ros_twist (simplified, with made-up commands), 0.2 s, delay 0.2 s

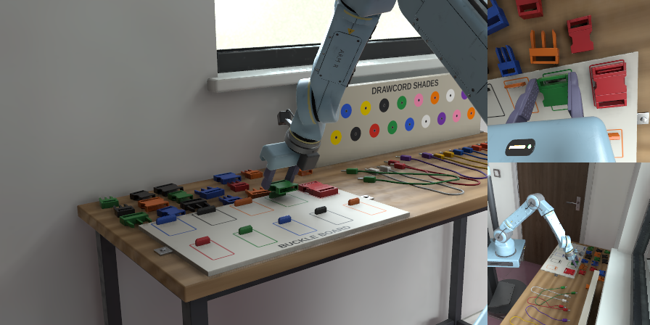R 618 -227 843, 47 -17 -87, -34 -94 0, 46. Base. Camera -1 738 1160, 58 -78 -24, -80 -60 -3

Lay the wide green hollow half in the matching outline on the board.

twist: {linear: {x: 0.000, y: 0.001, z: -0.010}, angular: {x: 0.00, y: 0.00, z: 0.00}}
gripper: {position: 0.037}
cmd_vel: {linear: {x: 0.000, y: 0.000}, angular: {z: 0.00}}
